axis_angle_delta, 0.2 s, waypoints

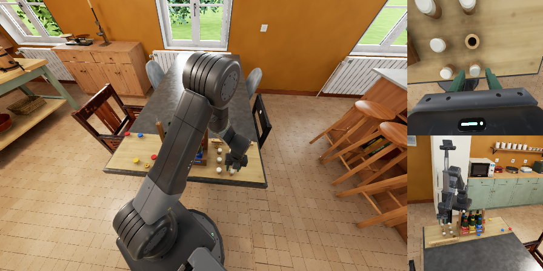R 3 -450 64, 0 0 -100, -82 -57 0, 48. Base. Head -49 48. Camera -119 -62 763, 44 -50 -74, -75 -66 0

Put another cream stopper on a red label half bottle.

position: 0.0 0.1 -1.3
base: 0.0 0.0 0.0
head: 0.1 -0.1
